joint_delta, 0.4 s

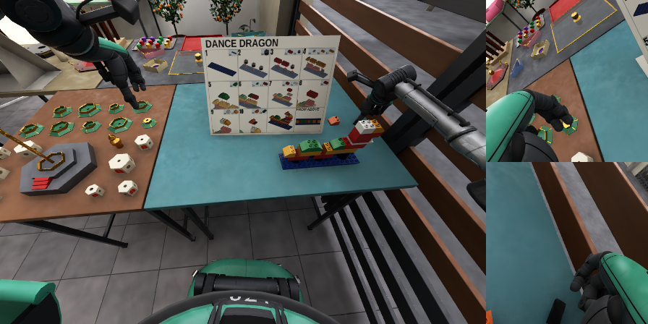R joints 71 44 -55 62 35 -68 56, 687 -419 803, 0 0 -100, 78 -62 0, 26, tips 16 18 108, 16 74 107, 6 43 74, -10 40 66, -21 39 59. L joints 106 73 -79 121 66 -86 62, 513 286 1000, 0 1 -100, -96 -27 0, 60, tips 15 -9 125, 23 -84 126, 6 -84 125, -10 -41 66, -22 -39 60. Torso joints 192. Base. Head 3 44. Camera 161 4 1227, 57 4 -82, 5 -100 -1

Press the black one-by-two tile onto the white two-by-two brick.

R484489498479490526505501t500500499i500502501m500500501r500500501l500500500 L500500500500500500500501t500499500i500500500m500500500r500500499l500500500
